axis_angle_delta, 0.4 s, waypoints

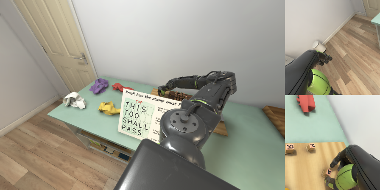R 242 -721 50, 0 1 -100, 82 -57 -1, 13, tips 15 27 124, 15 66 125, 6 43 74, -10 40 66, -22 39 59. L 525 267 374, 0 0 -100, -100 0 0, 96, tips 15 12 123, 21 -106 124, 4 -106 125, -13 -107 122, -28 -104 102. Base. Head -60 40. Camera 63 -76 615, 38 -66 -65, -87 -50 0

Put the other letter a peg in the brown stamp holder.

right position: 0.0 0.0 -0.9; gripper: 1.3; thumb: 0.0 0.0 0.0; index: -0.1 -0.1 0.0; middle: 0.0 0.0 0.0; ring: 0.0 0.0 -0.1; little: 0.0 0.0 0.0
left position: 0.0 0.0 0.0; rotation: -0.20 0.98 -0.06 0.1
base: 0.0 0.0 0.0
head: 0.1 -0.1
